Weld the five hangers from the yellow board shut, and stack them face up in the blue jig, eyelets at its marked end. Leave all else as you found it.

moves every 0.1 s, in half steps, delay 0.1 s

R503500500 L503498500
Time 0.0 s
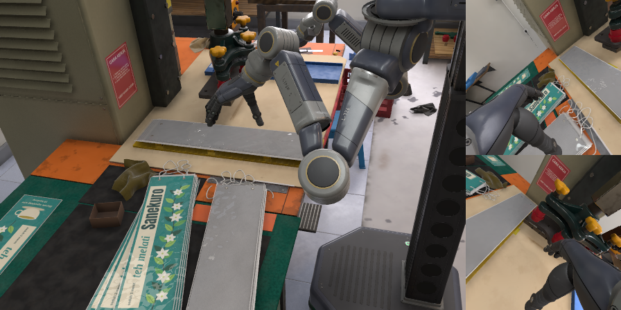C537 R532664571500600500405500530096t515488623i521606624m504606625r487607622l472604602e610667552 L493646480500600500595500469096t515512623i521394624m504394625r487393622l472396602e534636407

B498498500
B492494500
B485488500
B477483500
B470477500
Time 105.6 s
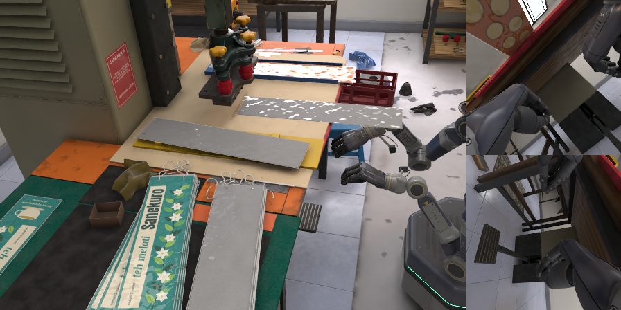C537 R583774601445578531427474437000t514542624i522552626m504551625r488551622l472553610e675799621 L580766554424560524552579468000t514457624i521448626m504449625r488449622l473447610e670813492

R446562471456520471500 L448604528480520456500e470490548
R446574471456522471500 L448606528478520456500
R447586472459524471500 L448606531478520456500i500504499
R453600474469524472500e486500480 L445606529479520454500
R462608480480522477500t501503499i499496499e492502482 L446606527480520456500
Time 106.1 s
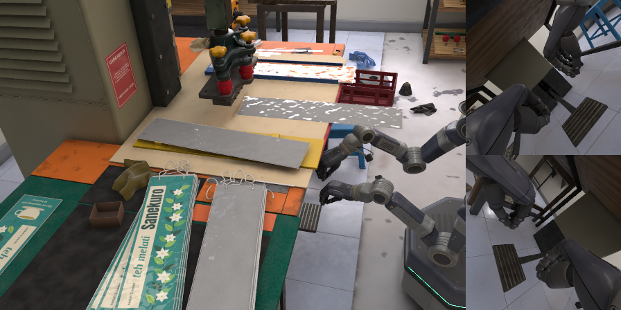C537 R569796593475597503409477466000t514542624i522552626m504551625r488551622l472553610e666797615 L566798562461590518570542443000t514457624i521448626m504449625r488449622l473447610e660810505

R469612483489520479500 L448604528479520457500
R475612486495520482500 L449604527479518460500
R487612491499512489500 L468606517487510475500
R497610497t501502499i500498499 L490608505
R500610500 L500610500
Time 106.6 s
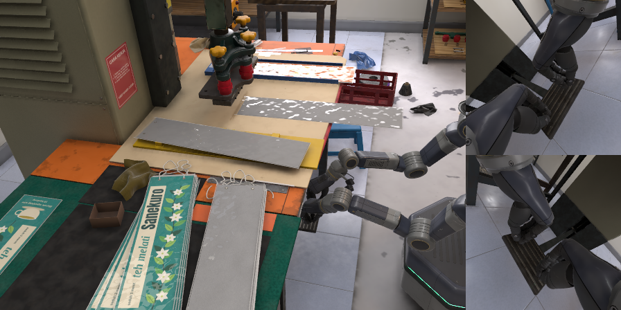C537 R563828589492600498402492482000t515542624i521551626m504551625r488551622l472553610e665798610 L556828567495600506569508428000t514457624i521448626m504449625r488449622l473447610e642801516

R503614500500500500500t501504498i500497498m500499499 L504616498t501495498i500504498
R504630501t501513495i499494497m500497498 L503630497t501489496i499507497m501502499
R501628501t502520491i499492496m501496497 L503628497t501484493i499509496m501503498
R501626501 L501626496499500501500
R504624501t502519492m500498499 L501624496t502484494i499508497
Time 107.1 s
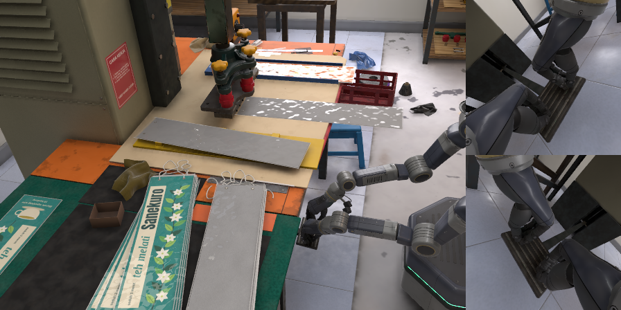C537 R562854588492600498402491482000t515541624i521548625m504549624r488551622l472553610e668801606 L556853568494600507569509429000t514457624i522450625m504451624r488449622l473447610e645803512

R504608501 L504610496
R507590501 L505592494
R509572502i499494497 L507574493t503484494
R511572502i499494497 L509574492
R514562502t504519493i499494497 L511564491
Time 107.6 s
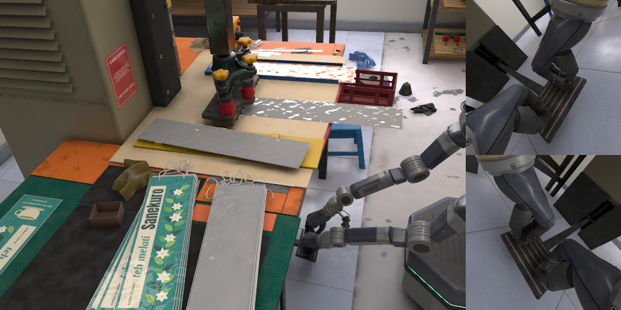C537 R561874588490599498402489482000t513541623i521547624m504548623r488548621l472553610e663799603 L555873568492599508569511429000t513457624i522452624m505451623r488451621l473447610e640801513

R514552502t504520493i499493497 L511556491
R514546502
hold
L514538491
hold
